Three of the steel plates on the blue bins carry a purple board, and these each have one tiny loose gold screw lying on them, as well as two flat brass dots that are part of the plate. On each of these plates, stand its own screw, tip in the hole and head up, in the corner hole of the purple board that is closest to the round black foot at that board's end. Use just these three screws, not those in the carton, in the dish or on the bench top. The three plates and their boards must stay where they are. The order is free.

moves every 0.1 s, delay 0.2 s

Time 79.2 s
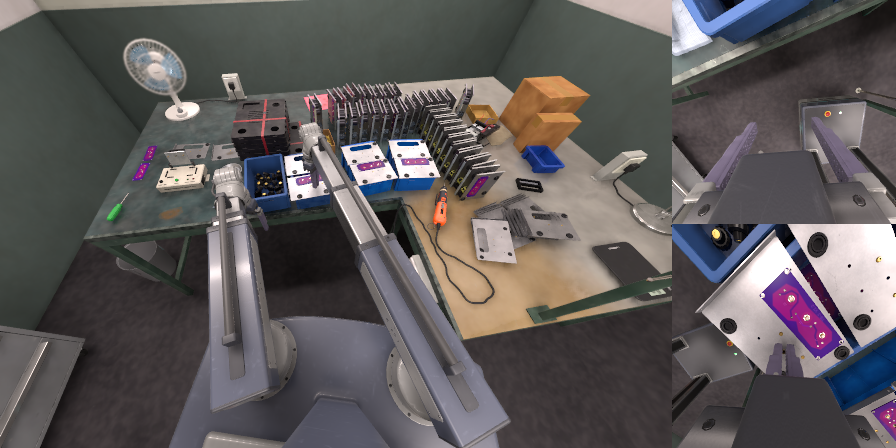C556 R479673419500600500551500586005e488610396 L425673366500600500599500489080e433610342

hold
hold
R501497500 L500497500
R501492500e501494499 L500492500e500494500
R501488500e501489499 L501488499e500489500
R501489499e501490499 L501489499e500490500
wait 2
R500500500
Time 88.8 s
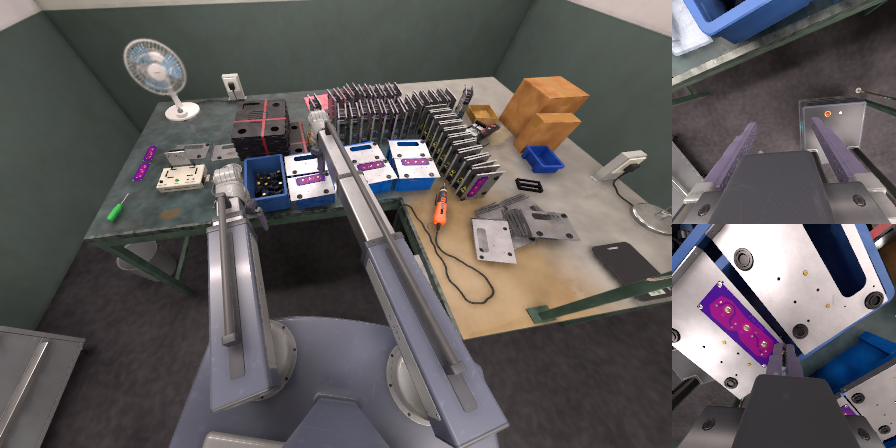C556 R485673440500600500551500586005e492610416 L424673366500600500599500489080e433610342

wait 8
R500499500500500500510
R500499500500500500508
hold
R501499499
hold
hold
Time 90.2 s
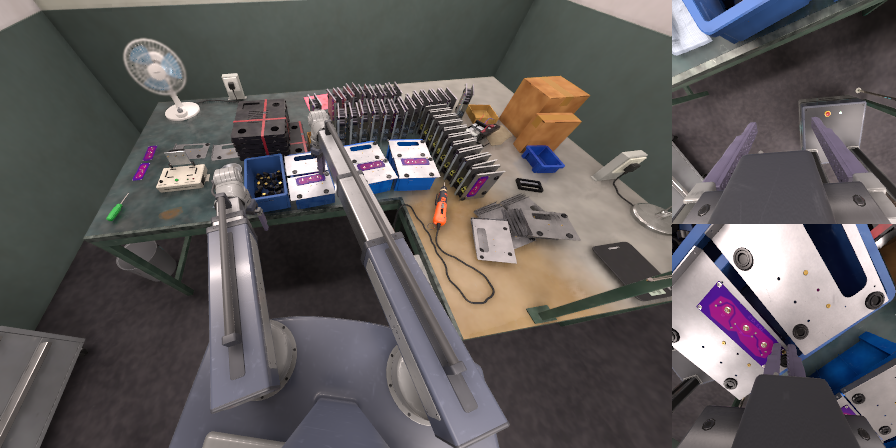C556 R484673440500600500551500586013e492610416 L425673366500600500599500489080e433610342

hold
hold
hold
hold
hold
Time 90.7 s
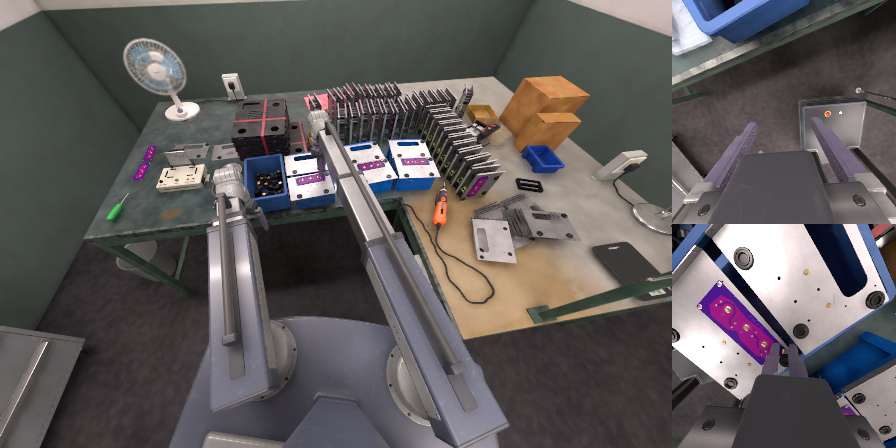C556 R485673440500600500551500586013e492610416 L425673366500600500599500489080e433610342

R500497500 L501497500
R500491500e500493500 L501491500e500493500
R501483500e500485500 L500483499e500485500
R501475499e500478500 L500475499e500478500
R501469499e500475499 L500469499e500475500
R500467499e500475500 L501467500e500475500
R500467500e500475500 L501467500e500475500
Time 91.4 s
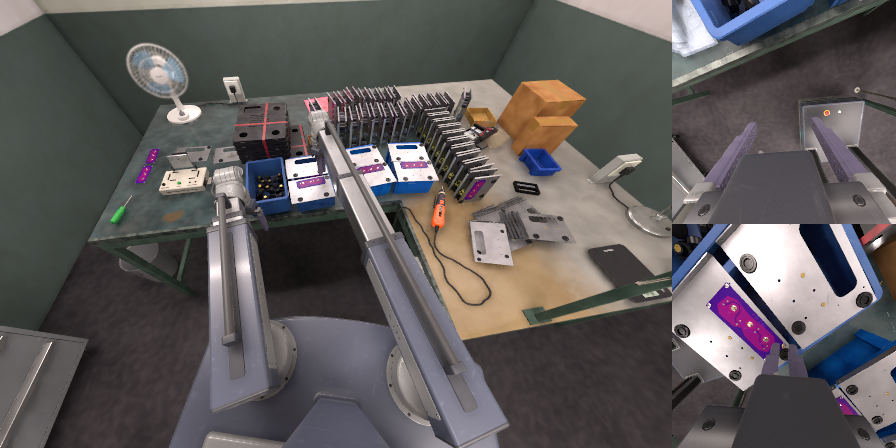C556 R485673440500600500551500586013e492611416 L424673366500600500599500489080e433611342

R501468500e500476500 L501468500e500476500
R501467500e500476500 L501467499e500476500
R501468499e500476499 L501468499e500476500
R501469499e500476499 L500469499e500476500
R500474499e500475500 L500474500e500475500
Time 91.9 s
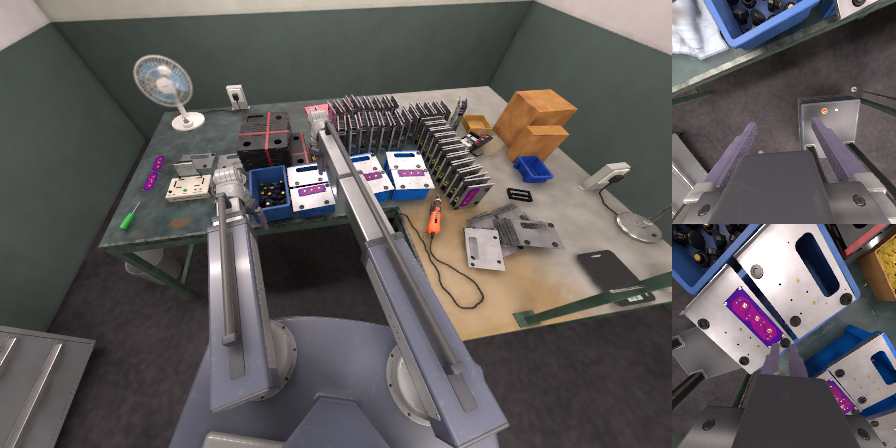C556 R485673440500600500551500586013e492611416 L425673366500600500599500489080e433611342

R500483500e500484500 L500483500e500484500
hold
L501499499
hold
R501499499
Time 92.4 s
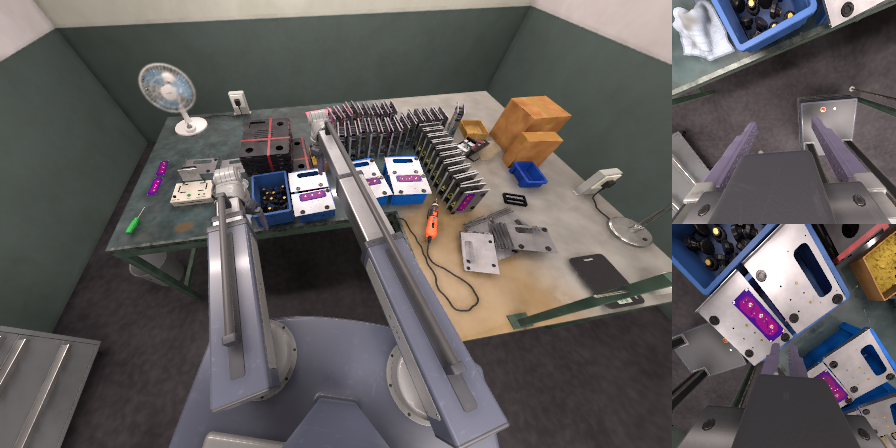C556 R484673440500600500551500586013e492610416 L424673366500600500599500489080e433610342

hold
hold
hold
hold
hold
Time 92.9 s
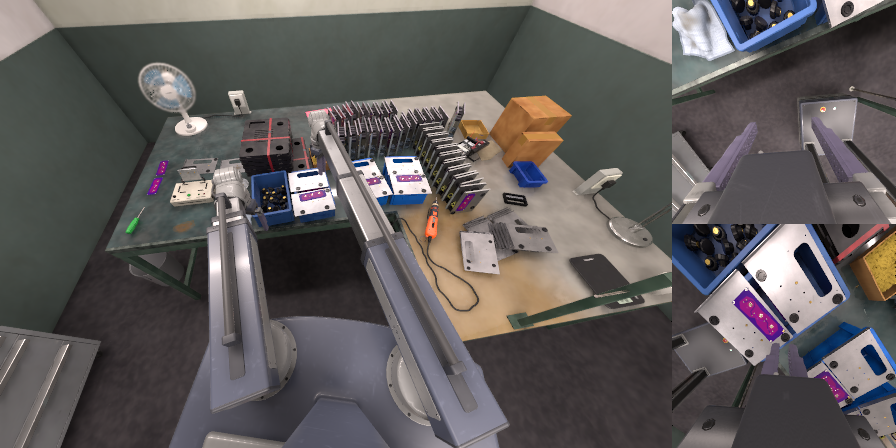C556 R484673440500600500551500586013e492610416 L425673366500600500599500489080e433610342

hold
hold
hold
hold
hold
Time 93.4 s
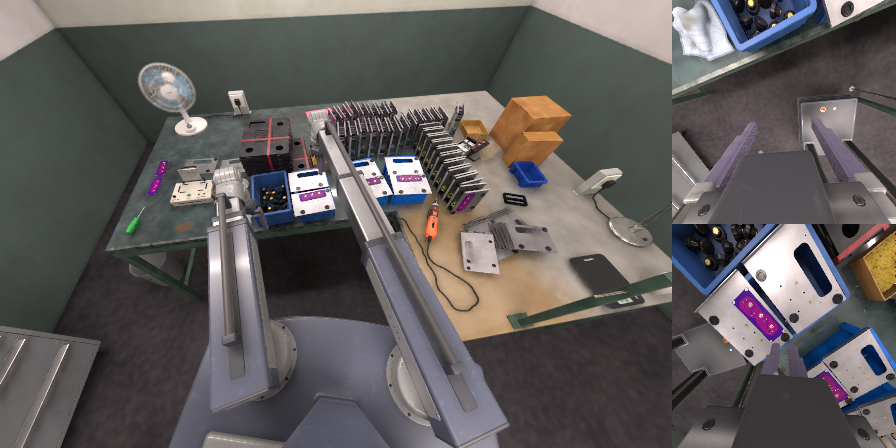C556 R485673440500600500551500586013e492610416 L425673366500600500599500489080e433610342

done
